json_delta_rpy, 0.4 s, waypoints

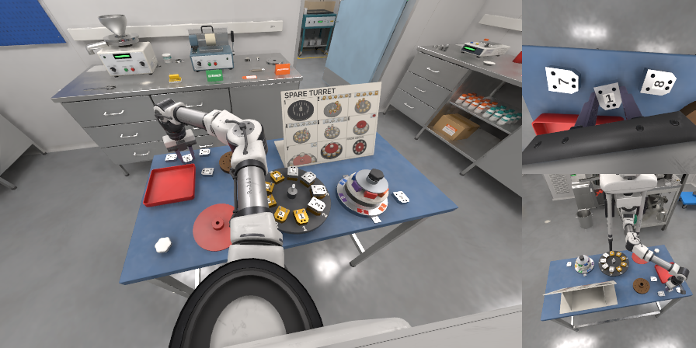R 853 225 16, 0 0 -100, 34 -94 0, 38. Base. Head -9 49. Camera 247 -12 551, 65 -10 -75, -15 -99 0

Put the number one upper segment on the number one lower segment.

{"arm": {"position": {"x": -20.3, "y": -23.3, "z": 65.6}, "rotation": {"roll": 0.1, "pitch": 0.6, "yaw": -0.5}, "grip": 0.25}, "base": {"forward": 0.1, "left": -0.1, "turn_left": 0.0}}
